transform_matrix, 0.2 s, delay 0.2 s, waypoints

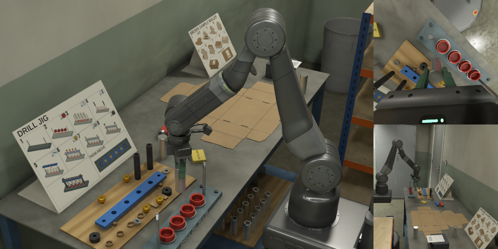R 469 94 138, 0 0 -100, -71 70 0, 33. Base. Camera -214 1256 1147, 42 -74 -53, -87 -49 0
matrix: -0.705 -0.709 -0.001 0.469 -0.709 0.705 -0.003 0.094 0.003 -0.001 -1.000 0.138; gripper: 0.033
base: 0.000 0.000 0.000

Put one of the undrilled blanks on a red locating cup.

matrix: -0.704 -0.710 0.005 0.441 -0.710 0.704 0.000 0.208 -0.003 -0.004 -1.000 0.144; gripper: 0.020
base: 0.000 0.000 -0.001
